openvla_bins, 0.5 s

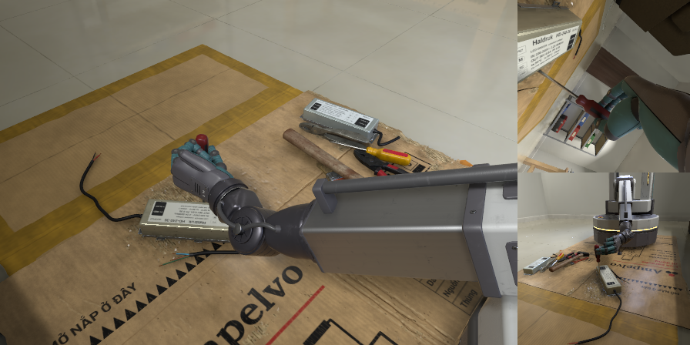R -104 -39 744, 4 -63 78, -100 -8 -2, 16, tips 14 32 121, 23 63 122, 6 63 123, -8 29 64, -17 31 56. Camera 655, 0 -73 -68

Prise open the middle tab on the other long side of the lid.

127 129 126 132 128 128 2 128 128 128 128 128 128 128 128 128 128 128 128 128 128 128
